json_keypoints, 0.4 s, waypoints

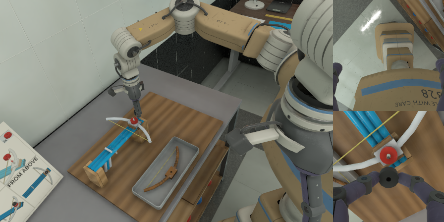R 421 -485 179, -1 0 -100, 4 -100 0, 21, tips 0 -19 145, 0 19 145. L 276 68 517, 0 0 -100, 0 -100 0, 126, tips 0 75 146, 0 -74 147. Base. Camera 456 199 848, -15 -69 -71, -96 27 -5
{"right": {"points": [421.4, -485.7, 298.6, 419.9, -465.0, 178.6, 421.3, -505.6, 178.5], "thumb": [0.0, -18.7, 145.1], "index": [0.0, 18.5, 145.4]}, "left": {"points": [276.6, 68.3, 636.5, 276.3, -4.6, 516.4, 276.3, 141.5, 516.6], "thumb": [0.0, 74.6, 146.0], "index": [0.0, -74.0, 146.6]}, "base": [0.0, 0.0, 0.000]}

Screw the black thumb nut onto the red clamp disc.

{"right": {"points": [424.1, -484.7, 297.2, 423.0, -471.9, 177.2, 424.9, -497.9, 177.2], "thumb": [0.0, 1.2, 136.8], "index": [0.0, -10.2, 132.2]}, "left": {"points": [275.7, 67.0, 636.7, 275.6, -6.0, 516.7, 275.6, 140.1, 516.7]}}
